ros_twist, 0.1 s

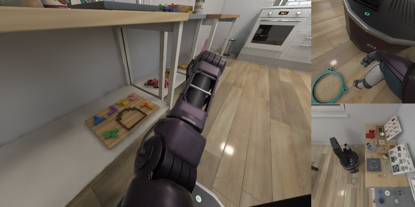R -6 -390 223, -33 -40 -86, 5 90 -43, 47, tips 13 9 104, 20 69 105, 5 69 105, -8 34 55, -18 33 50. Base. Head -77 40. Camera 68 -85 789, 17 -74 -65, -98 -22 0

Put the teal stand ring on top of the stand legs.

twist: {linear: {x: 0.008, y: -0.003, z: -0.085}, angular: {x: 0.00, y: 0.00, z: 0.00}}
gripper: {position: 0.047}
thumb: {thumb_x: 0.000, thumb_y: 0.000, thumb_z: 0.000}
index: {index_x: 0.000, index_y: 0.000, index_z: 0.000}
middle: {middle_x: 0.000, middle_y: 0.000, middle_z: 0.000}
ring: {ring_x: 0.000, ring_y: 0.000, ring_z: 0.000}
little: {little_x: 0.000, little_y: 0.000, little_z: 0.000}
cmd_vel: {linear: {x: 0.000, y: 0.000}, angular: {z: 0.00}}
head: {pan: 0.00, tilt: 0.00}
